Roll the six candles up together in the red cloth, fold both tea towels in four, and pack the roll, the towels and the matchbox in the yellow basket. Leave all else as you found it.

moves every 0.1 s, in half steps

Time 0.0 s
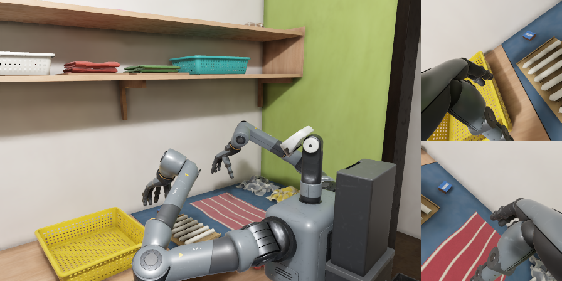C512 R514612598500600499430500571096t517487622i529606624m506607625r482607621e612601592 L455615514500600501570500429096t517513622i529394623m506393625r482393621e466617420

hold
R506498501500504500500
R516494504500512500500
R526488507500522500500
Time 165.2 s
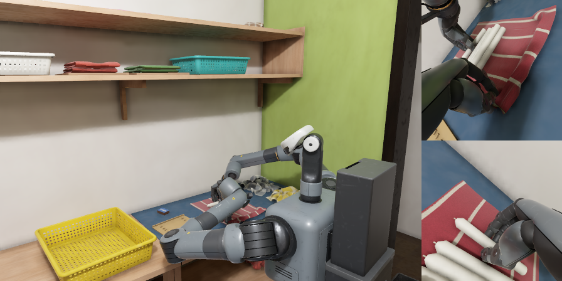C512 R508662629500600501438500578015t517530624i525563625m506561625r486560622e605586589 L520660573500600499515499401000t519442617i525435623m506458622r487447621e474635476

Rt500501500i500499500m500498499r500495499
Rt501506499i500497499m500497499r500496499
Rt501511497i500496498m500496498r500499499
Rr500499500
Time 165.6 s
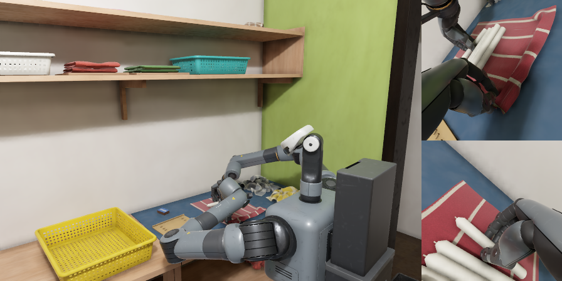C512 R508662629500600501438500578014t517529624i525561625m506559625r487557621e605585589 L520660573500600499515499401000t519442617i525435623m506458622r487447621e474635476

Rm500497499
Ri500495499
hold
Rt500509498r500498499
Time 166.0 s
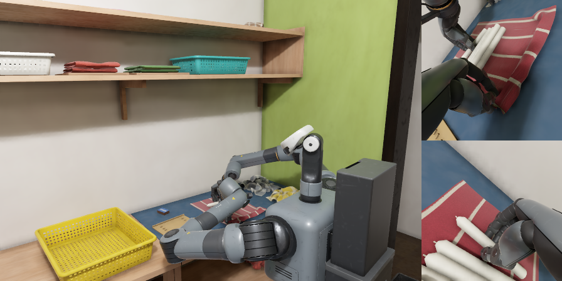C512 R508662629500600501438500578014t517530623i525561625m506560625r487557621e605586589 L520660573500600499515499401000t519442617i525435623m506458622r487447621e474635476

hold
hold
R500494500e499494497
R500488500e502492496
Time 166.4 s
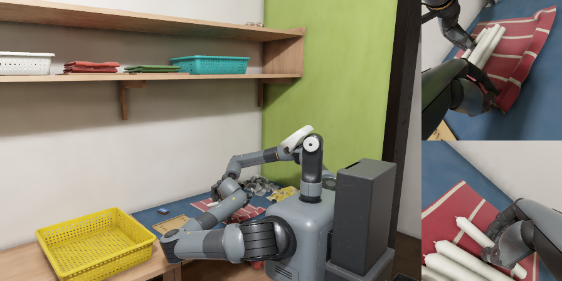C512 R508662629500600501438500578014t517530624i525561625m506559625r487557621e605585588 L520660573500600499515499401000t519442617i525435623m506458622r487447621e474635476

R499482497499498502500e504492497
R502478496497498501500
R505476496498498499500
R507478492499498497500
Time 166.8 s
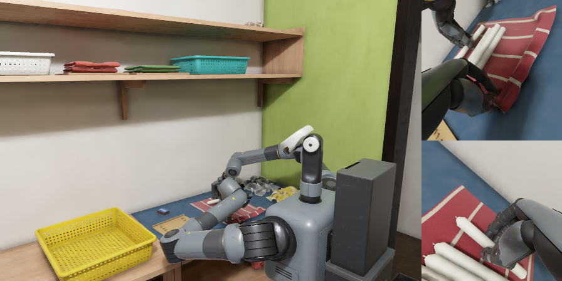C512 R508658629500600500437500578014t517530624i525561625m506559625r487557621e606583588 L520660573500600499515499401000t519442617i525435623m506458622r487447621e474635476

R509482487498496499500
R511486483498496499500
R512492482498498499500
R513498480498498499500
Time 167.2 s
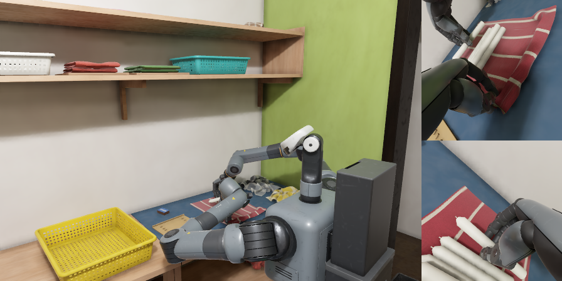C512 R511655625501600499435502576014t517530624i525561625m506559625r487557621e610582587 L520660573500600499515499401000t519442617i525435623m506458622r487447621e474635476

R515500481
R515500481499498497500
R513500480
R512502482498498499500
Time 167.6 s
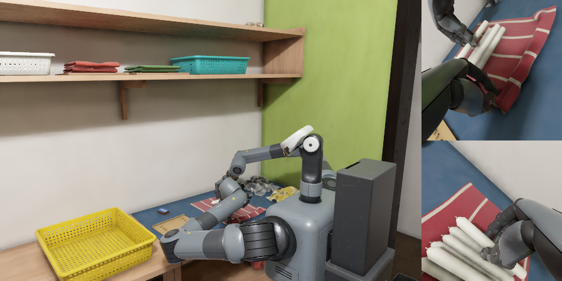C512 R514655622502600498434503575014t517530624i525561625m506559625r487557621e613581587 L520660573500600499515499401000t519442617i525435623m506458622r487447621e474635476

R509506487
R506510494
hold
hold
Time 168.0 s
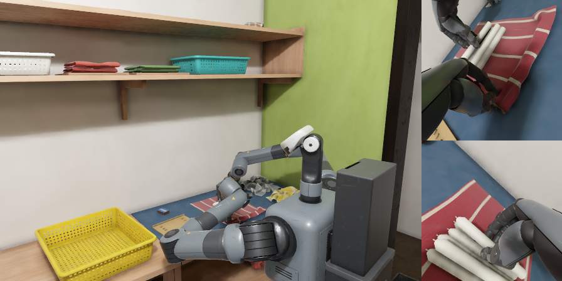C512 R515657619502600498434503575014t517530624i525561625m506559625r487557621e614581587 L520660573500600499515499401000t519442617i525435623m506458622r487447621e474635476

hold
R498500499500496500500
R497502501500490500500
R499502502500488500500
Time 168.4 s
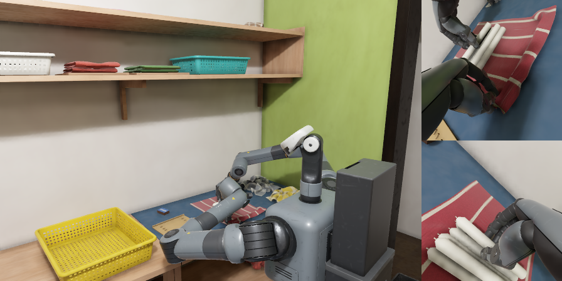C512 R515657619503600498430503571014t517530624i525561625m506559625r487557621e615581587 L520660573500600499515499401000t519442617i525435623m506458622r487447621e474635476

R500500500500488500500
R500500500
hold
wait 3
R499500497
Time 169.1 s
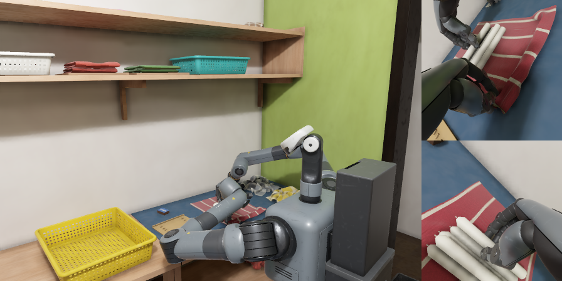C512 R515657619503600498427504569014t517530624i525561625m506559625r487557621e615582588 L520660573500600499515499401000t519442617i525435623m506458622r487447621e474635476

R499502497
R500502500500498500500
R500502500
R500502500
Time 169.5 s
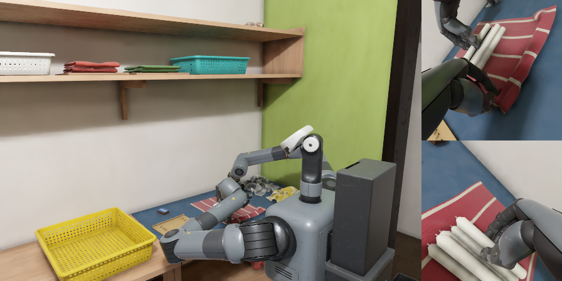C512 R515657619503600498427504568014t517530624i525561625m506559625r487557621e615583588 L520660573500600499515499401000t519442617i525435623m506458622r487447621e474635476

hold
R501502498
hold
R500502500
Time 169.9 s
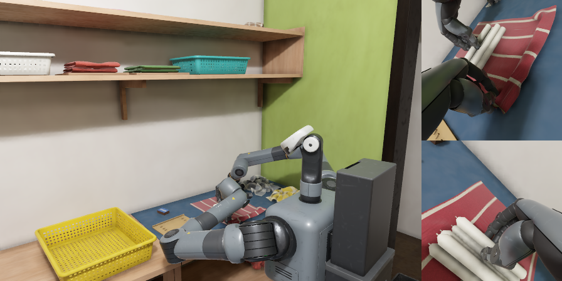C512 R515658619503600498427503568014t517530624i525561625m506559625r487557621e615583588 L520660573500600499515499401000t519442617i525435623m506458622r487447621e474635476

hold
hold
R500500500
hold
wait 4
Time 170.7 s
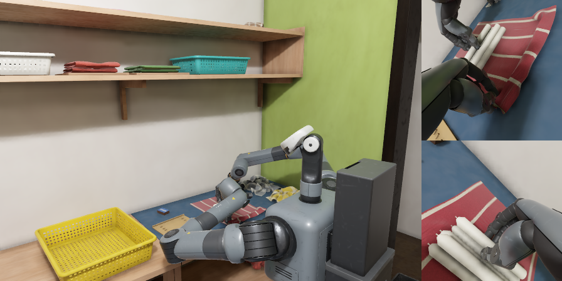C512 R515658619503600498427503568014t517530624i525561625m506559625r487557621e615583588 L520660573500600499515499401000t519442617i525435623m506458622r487447621e474635476

Rt498496500i500502500m500502500r500502500
hold
Rt498496500
Rt499496500i500502500m500502500r500502500
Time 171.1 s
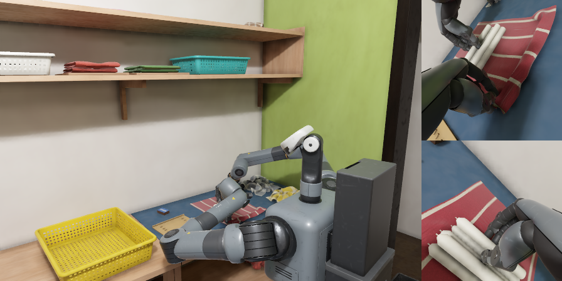C512 R515658619503600498427504568019t515526624i525563625m506561625r486559621e615583588 L520660573500600499515499401000t519442617i525435623m506458622r487447621e474635476

Ri500501500m500502500
Rr500502500
Rr500502500
Rm500499500r500502500
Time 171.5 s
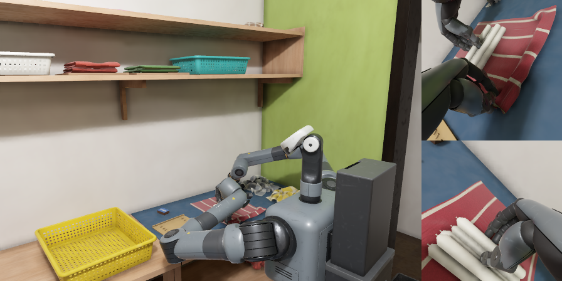C512 R515658619503600498427504568023t515524624i525564625m506563625r486561621e615583588 L520660573500600499515499401000t519442617i525435623m506458622r487447621e474635476

Rr500502500
hold
Rr500501500
hold
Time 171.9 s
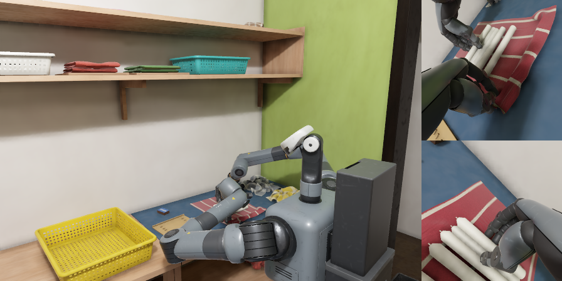C512 R515658619503600498427504568023t515523624i525564625m506562625r486563621e615583588 L520660573500600499515499401000t519442617i525435623m506458622r487447621e474635476

hold
hold
hold
hold
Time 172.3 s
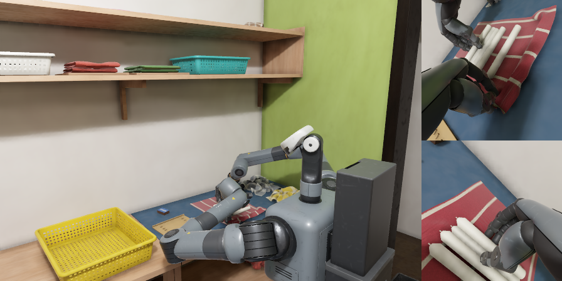C512 R515658619503600498427504568023t515523624i525564625m506562625r486563621e615583588 L520660573500600499515499401000t519442617i525435623m506458622r487447621e474635476

hold
R500498500
R500496500
R500492500
R500490500t500501500
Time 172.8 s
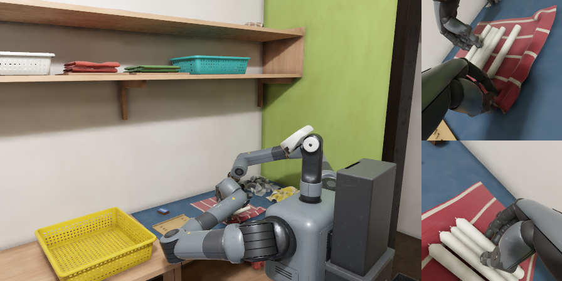C512 R515657619503600498427504568023t515523624i525564625m506562625r486563621e615583588 L520660573500600499515499401000t519442617i525435623m506458622r487447621e474635476

R500490500m500501500r500501500
R500490500
R500492500
hold
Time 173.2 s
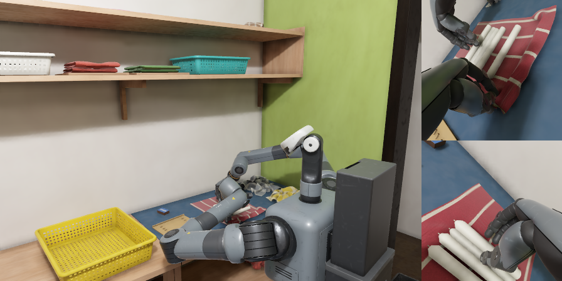C512 R515655619503600498427503568022t515524624i525564625m506563625r486564621e616582588 L520660573500600499515499401000t519442617i525435623m506458622r487447621e474635476

R500498500
hold
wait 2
R503490499t502500500i500505500m500506500r500505500
R505484496
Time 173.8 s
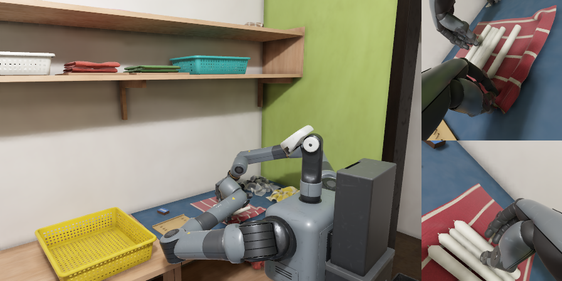C512 R515654619503600498427504568024t515524624i525565625m506564625r486565621e616582587 L520660573500600499515499401000t519442617i525435623m506458622r487447621e474635476

R513484484500504500500m500505500
R522490473501506503500
R527496467501506503500r500501500
R530500466502506501500
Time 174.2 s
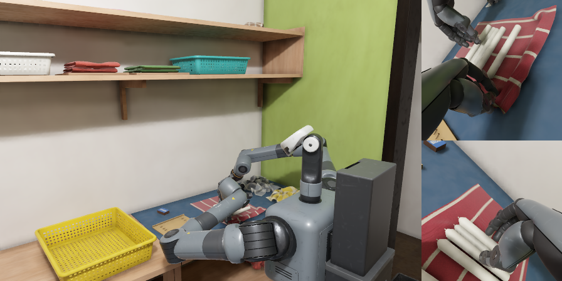C512 R518652615501600498429502570028t517525624i525569625m506569625r485569621e621580586 L520660573500600499515499401000t519442617i525435623m506458622r487447621e474635476

R529500468500506500500
R527500467500506500500
R528500465500506500500
R527500467502506501500
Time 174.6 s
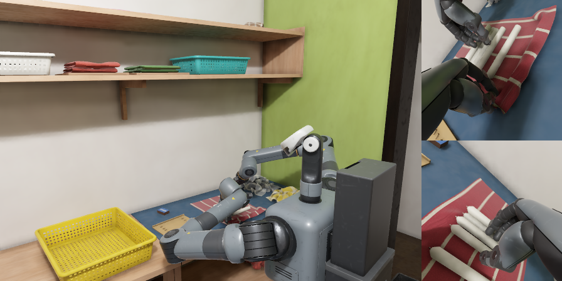C512 R525652608501600499432501573028t517524624i526569625m506569625r485569621e628579584 L520660573500600499515499401000t519442617i525435623m506458622r487447621e474635476

R527500467502506501500
R527502467500504500500e522492489
R521514475500504500500
R513528484
